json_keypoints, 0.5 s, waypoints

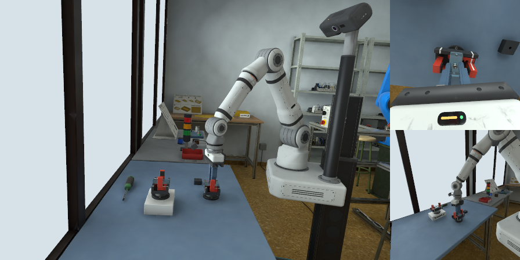R 414 314 74, 0 0 -100, 44 -90 0, 16. Base. Camera 295 1345 469, 19 -97 -18, -98 -20 6
{"arm": {"points": [413.6, 314.1, 194.4, 405.8, 330.2, 74.4, 421.4, 298.2, 74.4]}, "base": [0.0, 0.0, 0.000]}

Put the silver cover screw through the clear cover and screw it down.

{"arm": {"points": [413.8, 313.9, 194.2, 409.2, 323.0, 74.2, 418.4, 305.2, 74.2]}, "base": [0.2, 0.0, 0.000]}
